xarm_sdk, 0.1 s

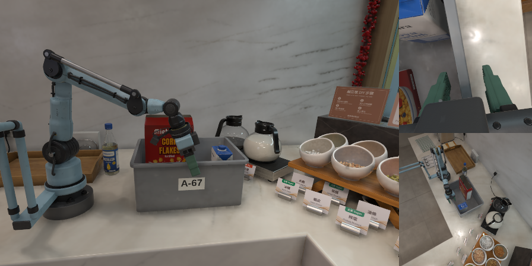R 425 -74 1060, 34 0 -94, 0 -100 0, 50. Camera 324 -747 1362, 17 95 -26, 99 -16 3
arm.set_servo_cartesian([425.3, -74.1, 1059.7, -179.9, -19.8, 0.0])
arm.set_gripper_position(456)

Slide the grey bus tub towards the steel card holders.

arm.set_servo_cartesian([427.4, -74.9, 1055.0, -179.9, -19.7, -0.1])
arm.set_gripper_position(275)
